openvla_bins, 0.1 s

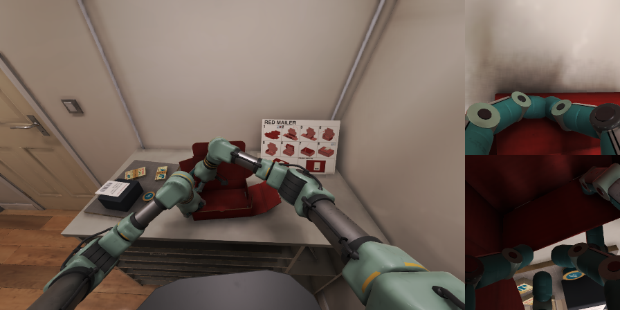R -156 134 684, -47 66 58, -72 10 -69, 19, tips 0 -18 147, 15 9 146, -15 8 146. L -170 231 673, -2 57 82, -69 -60 40, 3, tips 0 7 144, 5 0 142, -13 -11 143. Base. Camera 633, 0 -79 -61

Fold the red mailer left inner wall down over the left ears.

128 127 128 130 127 130 19 128 128 128 127 128 128 129 128 128 128 128 128 128 128 128 56 128 128 128 128 128 128 128 128 128 128 128 128
